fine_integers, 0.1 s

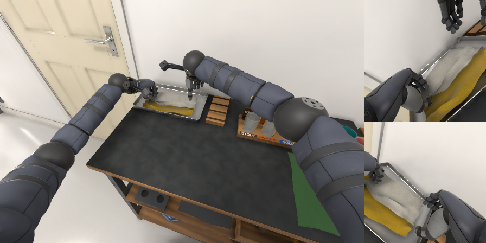R 718 42 104, 6 0 -100, 100 -3 6, 58, tips 15 11 124, 21 84 126, 4 84 125, -12 83 122, -28 85 109. L 746 233 34, 24 -9 -97, -90 34 -26, 21, tips 15 -29 125, 21 -65 125, 4 -65 125, -13 -64 122, -28 -66 109. Base. Head 7 46. Camera 130 10 522, 69 8 -72, 12 -99 0
71761,4168,10372,22224,21619,642,5775,1483,1099,12426,2088,8383,12571,370,8365,12539,-1223,8315,12207,-2770,8538,10919,74639,23300,3410,-16895,24468,-3219,2108,1460,-2898,12459,2068,-6533,12539,409,-6479,12506,-1292,-6430,12175,-2750,-6613,10898,0,0,0,1210,7993

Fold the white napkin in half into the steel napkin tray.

69277,2706,12085,22031,21895,527,7381,1484,261,12406,2086,9128,12549,372,9116,12529,-1223,9231,12202,-2659,9058,10813,74254,23390,3526,-16895,24470,-3215,2096,1465,-2869,12454,2091,-6428,12560,412,-6577,12518,-1291,-6396,12178,-2742,-6722,10877,-6,0,1,1208,7993
